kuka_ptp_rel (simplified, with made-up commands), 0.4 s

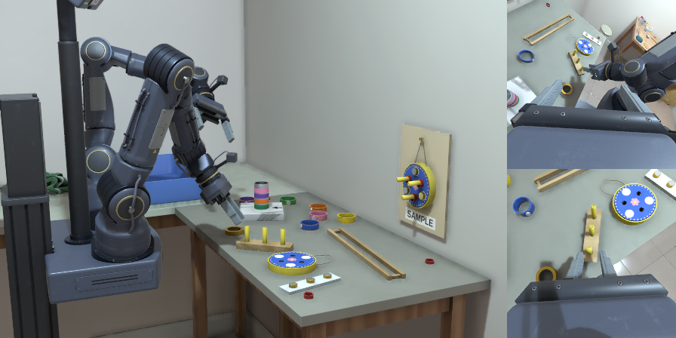R joints -6 18 28 139 98 -55 123, 367 -167 84, 51 -27 -82, -47 -88 0, 30. L joints -15 3 -3 107 36 65 120, 371 38 289, 2 -80 -60, -86 -33 40, 110. Torso joints 435. Base. Camera -172 -1765 579, 34 92 -21, 94 -35 -1

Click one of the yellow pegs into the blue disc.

R: PTP_REL {A1 0.25, A2 1.45, A3 -0.69, A4 -0.16, A5 -1.93, A6 0.21, A7 1.30}
